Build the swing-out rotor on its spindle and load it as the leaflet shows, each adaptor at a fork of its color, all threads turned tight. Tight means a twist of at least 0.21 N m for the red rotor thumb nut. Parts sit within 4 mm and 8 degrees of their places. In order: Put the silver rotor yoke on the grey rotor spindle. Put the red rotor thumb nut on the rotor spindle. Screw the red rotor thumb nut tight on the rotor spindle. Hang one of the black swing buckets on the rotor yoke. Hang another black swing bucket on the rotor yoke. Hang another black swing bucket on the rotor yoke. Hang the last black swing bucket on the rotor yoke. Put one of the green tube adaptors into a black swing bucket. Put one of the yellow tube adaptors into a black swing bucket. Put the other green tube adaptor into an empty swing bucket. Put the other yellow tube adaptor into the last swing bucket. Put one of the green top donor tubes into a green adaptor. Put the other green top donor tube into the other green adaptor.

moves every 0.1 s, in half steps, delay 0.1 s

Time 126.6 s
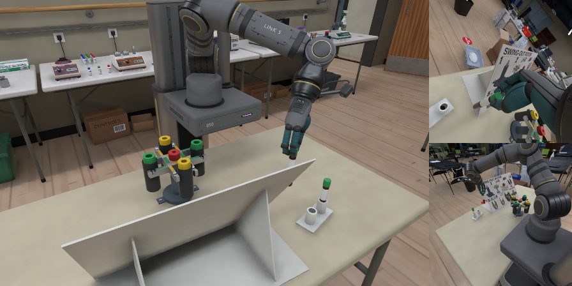C530 R545583383500600499441500420011t513527604i518551605m504549605e490514444

R368460526503538501500
R369460525503538501500e446456563
R369460525501540502500e452460564
R369460525501540502500e458464568
R368462526501538502500e466466571
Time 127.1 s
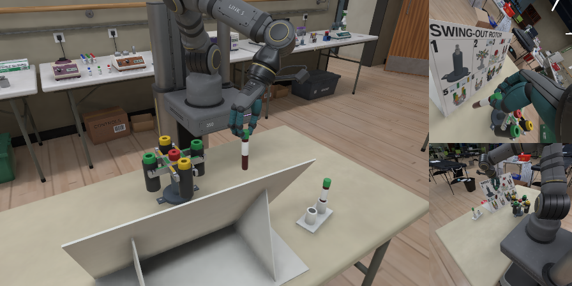C530 R515574389501600499419500441010t513527604i517551605m504549605e477504456

R368462526502538499500e473468572
R369462525502538499500e481472570
R369460525501538502500e488476564
R370460527501538502500
R372460526501538502500
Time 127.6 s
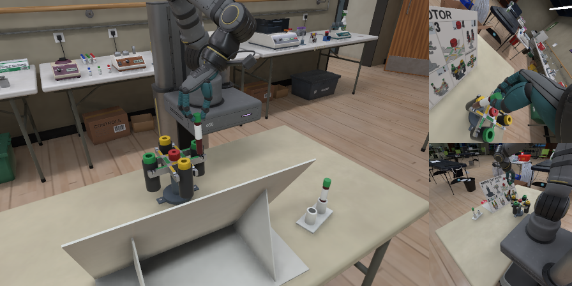C530 R490566394501600500407501462010t513527604i517551605m504549605e471497471

R376470524501536502500
R384484523501534502500e488496526
R404516519501528502500e479504511
R431544514500520500500t500509497i500495498m500496498
R462558508500512500500
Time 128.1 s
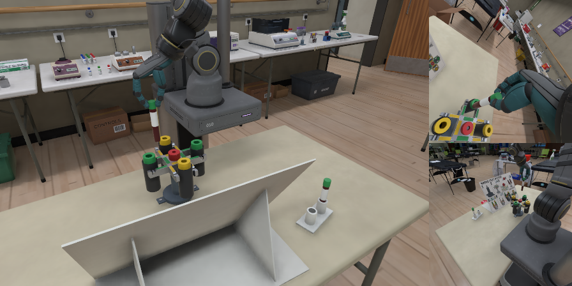C530 R462561400500600500401500490010t513527604i517551605m504549605e469495479

R483552502
R496534500i500495499
hold
hold
hold
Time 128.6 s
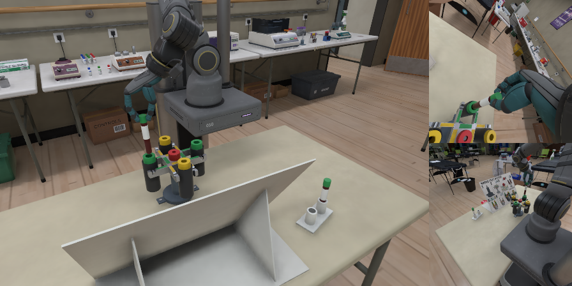C530 R457570401500600500400500495011t513527604i518551605m503549605e466497477

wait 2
R500500500501500502500
R500502500500500504500
R501504502501500506500
R501508502
R501516502
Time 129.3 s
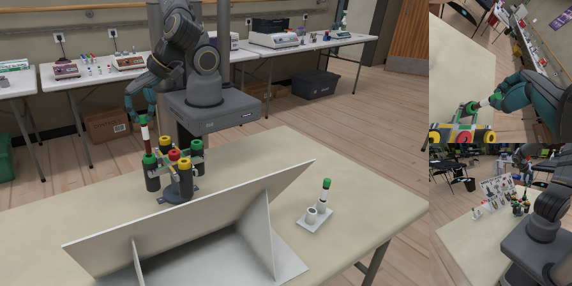C530 R457570401499600500400499495011t513527604i518551605m503549605e467497477

R500528500
R499546498e481514480
R501562497e475520472
R500574500e470526468
R502576499e474526466
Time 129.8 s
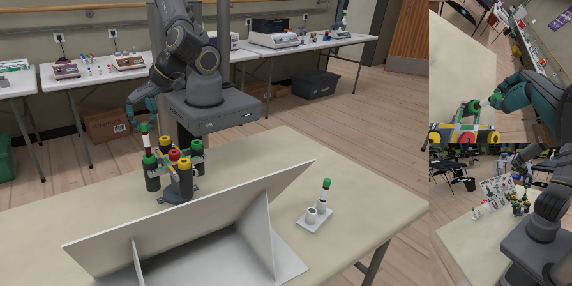C530 R457576401497600500400497495011t513527604i518551605m503549605e464499474

R502564499e478524471
R502548499
R502528499
hold
hold
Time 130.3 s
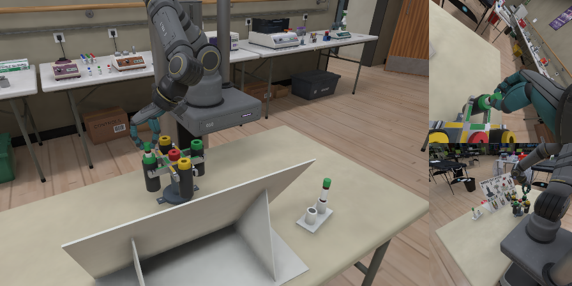C530 R457589401497600500400497495011t513527604i518551605m503549605e460503468

hold
R500500500t500504499i500497499m500498499
R500498500t500501500i500499500m500499500
Rt500499500i500501500m500501500
Rt500499500i500502500m500502500
Rt500498500i500503500m500503500
R499496498t500497500i500503500m500503500
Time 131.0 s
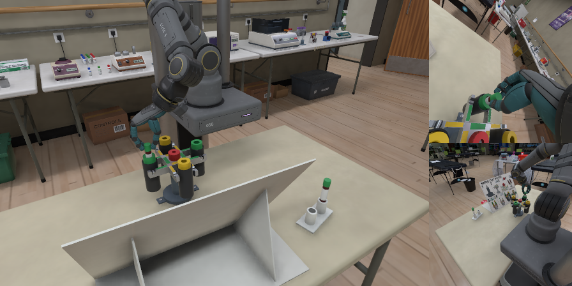C530 R457590401497600500400497495014t513525604i518552605m503550605e460503468

R502480499t500492500i500508500m500511500
R504462498t500494500
R519452497500496500500
R540458495500490500500
R573476490500480500500e520492499
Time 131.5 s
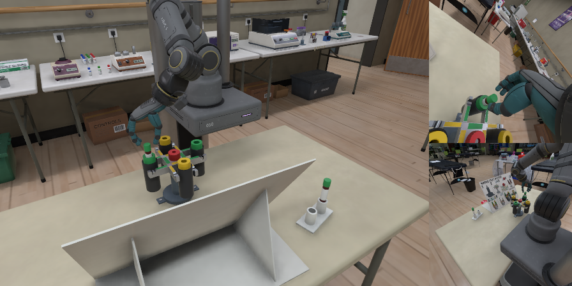C530 R457585401498600500400498495030t513518604i518561605m503561605e462501470

R602496489500474500500e516500483
R621510486502468499500e517508467
R631516485502466499500e521512456
R636516485502464499500e524516450
R638516485502464499500e526520445
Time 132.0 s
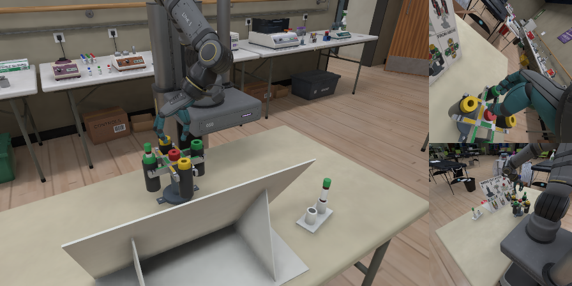C530 R478584399497600500403498476031t513518604i518561605m503562605e467501467

R638516485501464497500e531524442
R636518485501464497500e537528441
R636518485499464498500e545530442
R637518487499464498500e551534441
R638518485499464498500e556536443
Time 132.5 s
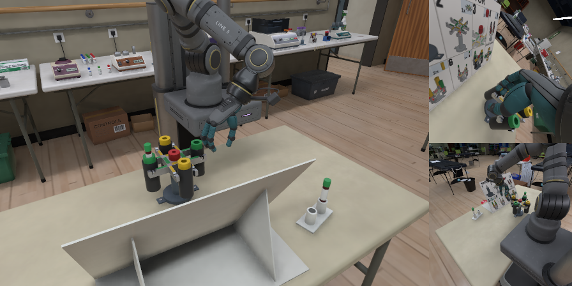C530 R506587396498600500412498452031t513518604i518561605m503562605e474506454

R638518485501464497500e561538447
R636518485501464497500e568540452
R637518487501464497500e571542458
R637516487499464498500e573546463
R636516485499462498500
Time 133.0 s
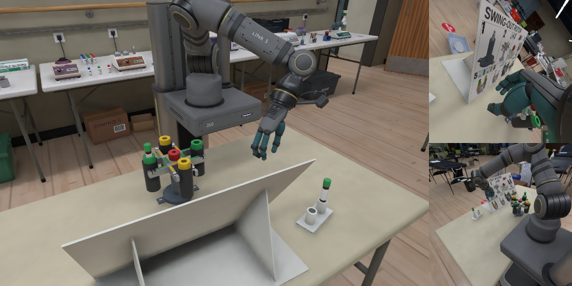C530 R536591393499600500428499431031t513518604i518561605m503562605e487515443

R635516484499462498500
R631518485499464498500
R617526488499470498500
R593536489499476498500
R559544493499484498500e540542491
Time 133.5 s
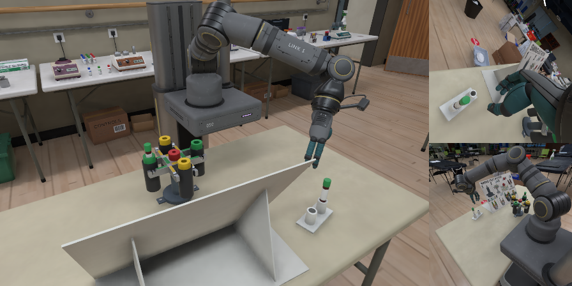C530 R564595391499600500448500415031t513518604i518561605m503562605e505525438

R530542494499490498500e520534490
R510530497
hold
hold
R497500499
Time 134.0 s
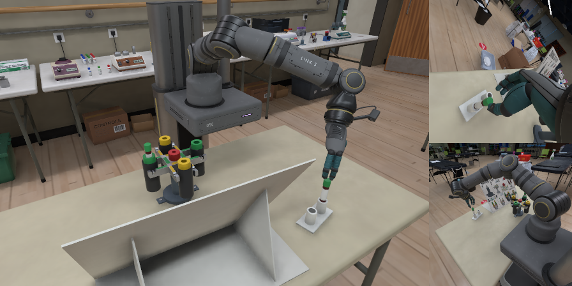C530 R572602390499600500454500411031t513518604i518561605m503562605e510531437

hold
hold
R497516499
R496532500501500497500t500503500i500497500m500497500
R496544500t500505500i500495500m500494500
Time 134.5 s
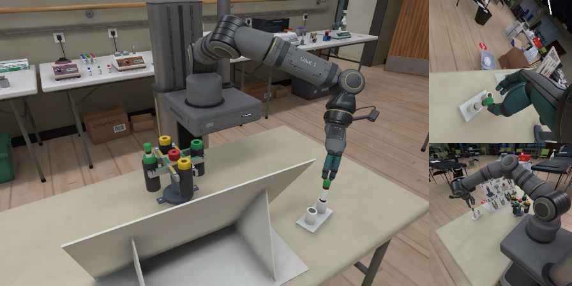C530 R572603390500600500454500411031t513518604i518561605m503562605e510531437

R497542499t500505500i500495500
R499528498t500505500i500495500m500494500
Rt500504500i500495500m500494500
Rt499504500i500495500m500494500
Rt499504500i500495500m500494500
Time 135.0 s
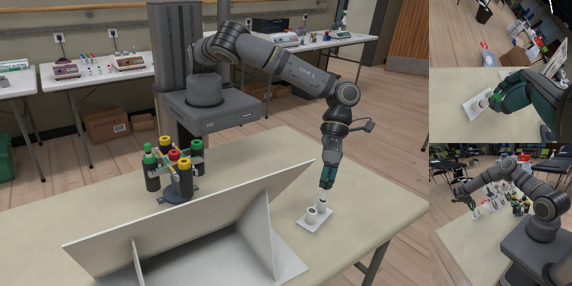C530 R571610390501600500454501411019t513523604i518555605m503555606e511534436

Rt500504500i500494500m500494500
Rt500502499i499498499m500499499
Rt501508497i499496498m501498498
R498496501t501514495i499494497m501497497
R497480499t501515495i500492497m500496498
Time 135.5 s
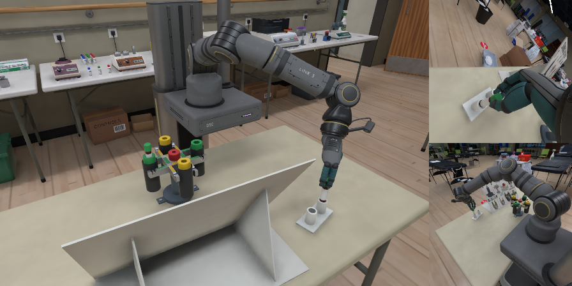C530 R571610390501600500454501411012t513525605i518550606m503549606e511534436

R499460498t501513496
R499438498m500495498
R498424501i499492497e487468509
R485410505500504500500e477460512
R470404511500508500500e467452514
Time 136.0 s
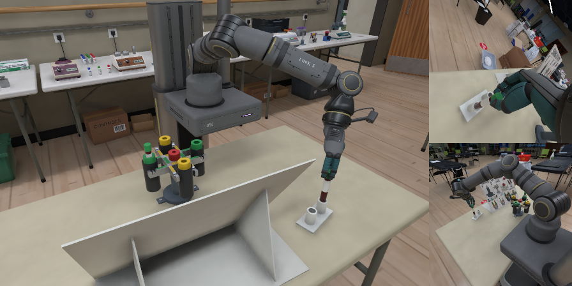C530 R571602390501600500454501411010t513527604i518550605m503550605e509530437

R438412520500518500500
R411428529501526502500
R389448538501534502500
R379460540501536502500e421440535
R374466543501538502500e420444540
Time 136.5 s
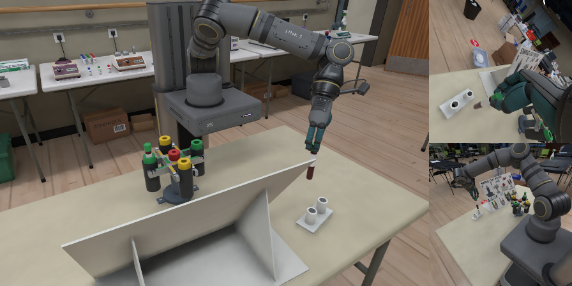C530 R558585394501600500443500418010t513527604i518550605m503550605e499518442

R374468543501538502500e421446548
R374470543501538502500e429446558
R374470543503538501500e433448567
R371470542503540501500e438452576
R372470544503540501500e441456583
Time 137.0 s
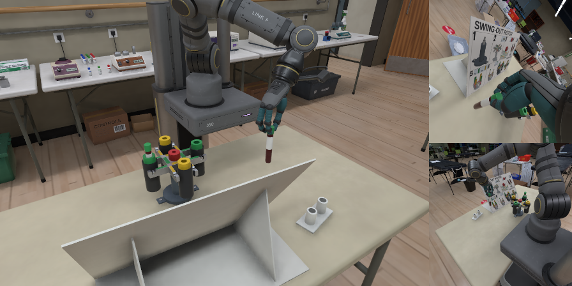C530 R535579402501600499425500434010t513527604i518550605m503550605e482506452

R372470544501540502500e446462588
R374470543501538502500e447470587
R374470543501538502500e442482581
R378470541503538501500e433496572
R389472538503534501500
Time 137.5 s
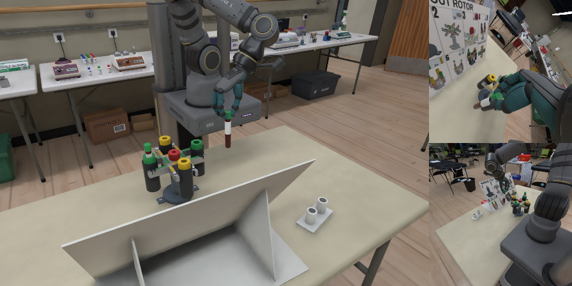C530 R506572412501600499409500459010t513527604i518550605m503550605e470498470

R406478531501528502500
R435494522501520502500
R462508513
R484512504501506502500
hold
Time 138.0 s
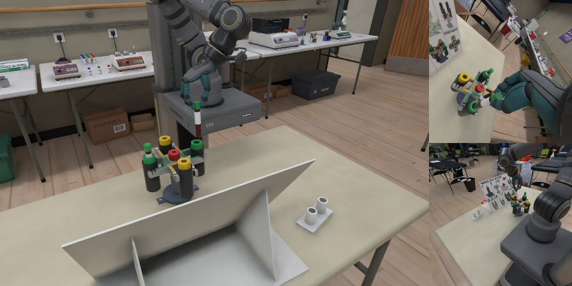C530 R488569418500600500403500477010t513527604i518550605m503550605e459500480

hold
R499500498
hold
hold
R499506498498500501500
R499512498
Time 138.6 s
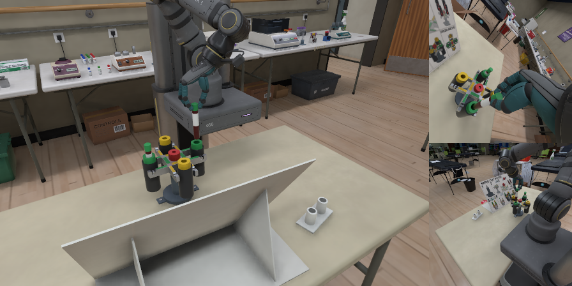C530 R487570418500600500402500478010t513527604i518550605m503550605e459500480

R499520498
R500530500498500501500
R500546500
R502562499
R501572497
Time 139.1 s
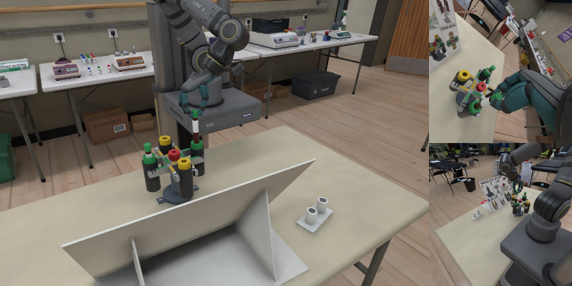C530 R487576418499600499402499478010t513527604i518550605m503550605e461499479

R501574497e521502465
R500564500e512506467
R500548500
R500528500
hold
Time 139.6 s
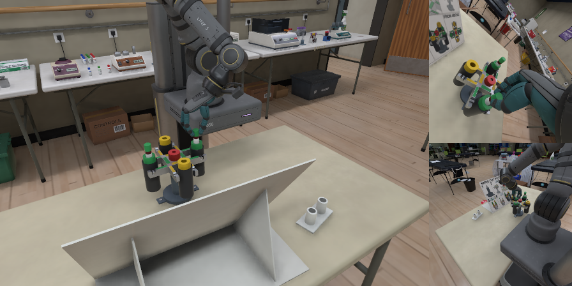C530 R487590418499600499402498478010t513527604i518550605m503550605e465499472

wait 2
Rt500509497i499494498m500497499
R501498497t500503499i500498499m500499499
Rt500499500i500501500m500501500
Rt500499500i500501500
R500500500t500498500i500502500m500502500
R500496500t500498500i500502500m500503500
R500480500t500495500i500506500m500507500
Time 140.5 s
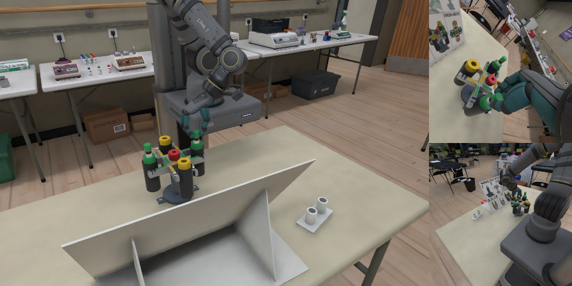C530 R487590418499600498402499478014t512525604i518552605m503551605e465500471

R500456500t500497500i500503500m500504500
R499424507t500493500i500508500m500508500e480494546
R498402519t500489500i500512500m501512500e463502555
R496398542502500499500t500489500i500512500m501512500
R497408560504500498500
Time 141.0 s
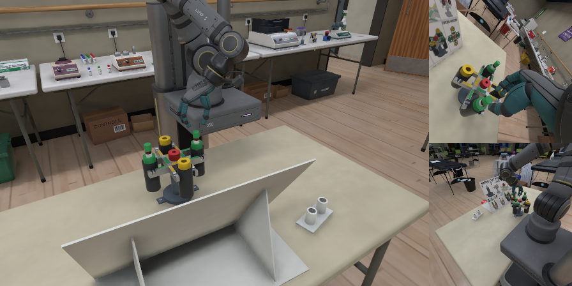C530 R487582419499600498403499478028t512519604i518559605m503559605e462499478

R496430563
R496452549
R497474530
hold
hold
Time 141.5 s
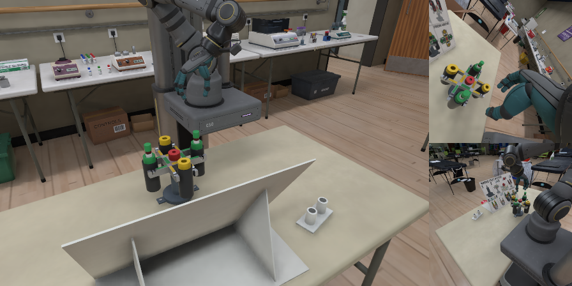C530 R486566430500600499403500478047t512509604i518569605m504569605e451503487

hold
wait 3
R503500496
hold
hold
R502500499
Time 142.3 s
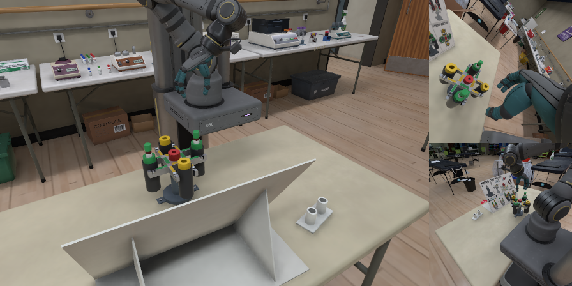C530 R486565431500600500403500478047t512509604i518569605m504569605e451503487

hold
hold
hold
hold
hold
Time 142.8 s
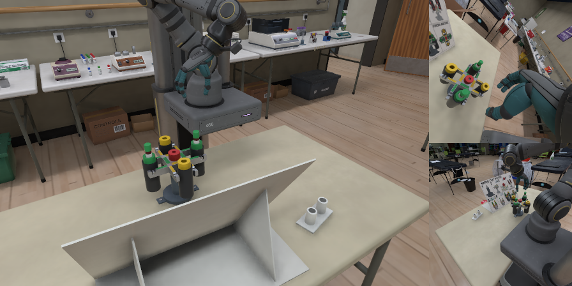C530 R486565431500600500403500478047t512509604i518569605m504569605e452503487

hold
hold
hold
hold
hold
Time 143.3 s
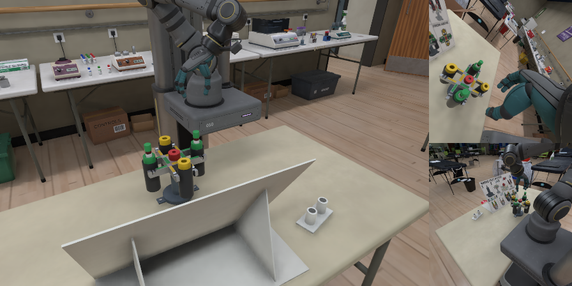C530 R486565431500600500403500478047t512509604i518569605m504569605e452503487

done
